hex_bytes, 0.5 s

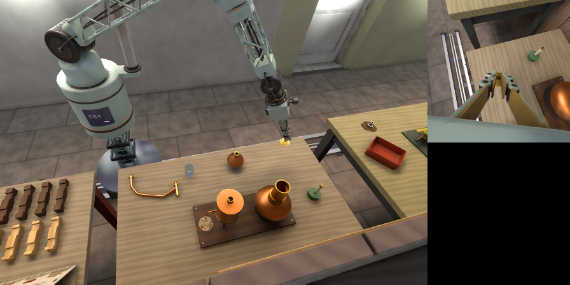R 415 824 732, 45 89 -8, -19 0 -98, 12. Base. Camera 1027, 4 78 63, 100 -5 0

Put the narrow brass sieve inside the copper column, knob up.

8D7CE651176080C91DF2A800800800
